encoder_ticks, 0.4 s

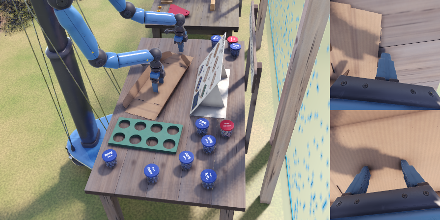R joints -28 8 73 0 -81 45, 426 -29 15, 0 0 -100, 29 96 0, 74. L joints 11 21 56 -2 -77 -33, 541 314 29, 1 3 -100, 38 93 3, 0. Torso joints 815. Base. Camera 683 -1499 1304, -11 70 -71, 99 9 -7
1726,2138,2877,2047,1130,2562,74,2177,2292,2689,2030,1174,1670,0,815,0,0,2048

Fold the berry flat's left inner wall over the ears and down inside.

1722,2148,2840,2050,1152,2562,76,2169,2320,2602,2030,1231,1670,0,814,0,0,2048
